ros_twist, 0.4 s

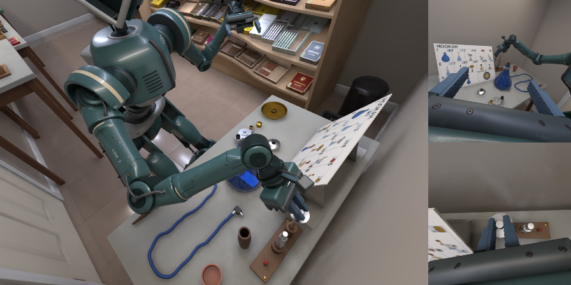R 655 -292 204, 61 -15 -78, -23 -97 1, 15. L 335 324 354, 45 -89 -7, -89 -45 -1, 110. Base. Camera 575 -519 722, -31 55 -77, 93 36 -11

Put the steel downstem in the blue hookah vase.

right_twist: {linear: {x: -0.014, y: 0.007, z: 0.145}, angular: {x: 0.00, y: 0.00, z: 0.06}}
right_gripper: {position: 0.000}
left_twist: {linear: {x: 0.000, y: 0.000, z: 0.000}, angular: {x: 0.00, y: 0.00, z: 0.00}}
left_gripper: {position: 0.110}
cmd_vel: {linear: {x: 0.000, y: 0.000}, angular: {z: 0.000}}
